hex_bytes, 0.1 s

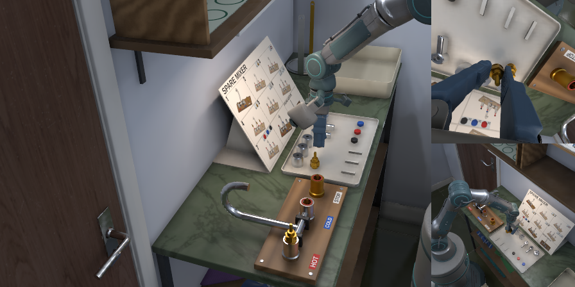R 246 845 1262, -2 100 -6, -26 -7 -96, 24. Base. Camera 924, -4 55 84, 100 8 0

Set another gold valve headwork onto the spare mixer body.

7DF8E17C880681F5B9FFF800800800
